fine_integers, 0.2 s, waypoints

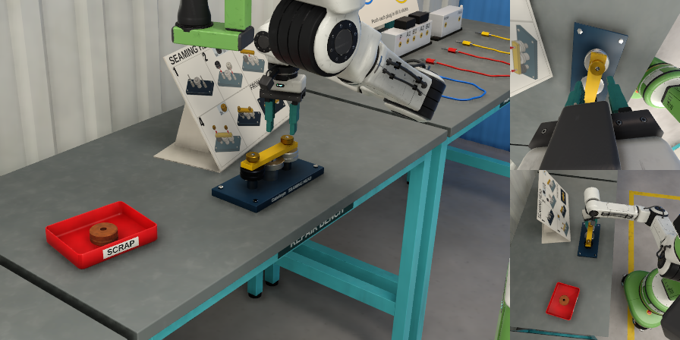R 519 -445 132, 0 0 -100, -100 -6 0, 44. Base. Camera 28 1107 797, 30 -85 -43, -94 -34 1
51861,-44470,13202,-22910,21491,27,4385,0,0,0

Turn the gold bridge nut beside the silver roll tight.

51207,-46294,11742,-24080,20171,26,4385,-22,-5,-3
